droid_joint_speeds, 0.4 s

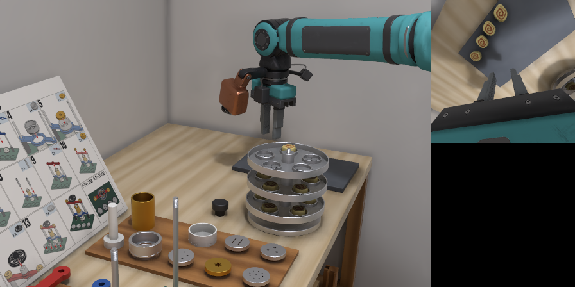R joints 49 13 85 0 82 -86, 538 -546 95, 0 0 -100, -60 80 1, 33. Camera 623 743 536, 3 -94 -35, -100 -4 2

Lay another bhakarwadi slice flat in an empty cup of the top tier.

[0.10, 0.22, -0.14, -0.01, -0.08, 0.16, 0.70]
